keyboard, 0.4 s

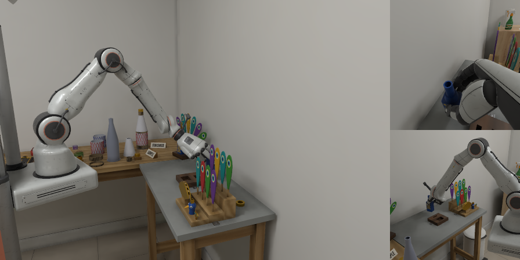R 83 459 1312, 57 75 32, 51 -2 -86, 33, tips 21 39 176, 34 94 178, 9 94 178, -14 61 80, -31 59 72. Base. Camera 578, 0 23 97, 100 0 0

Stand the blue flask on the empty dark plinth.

> a29 r5 s6 k1 q17 x15
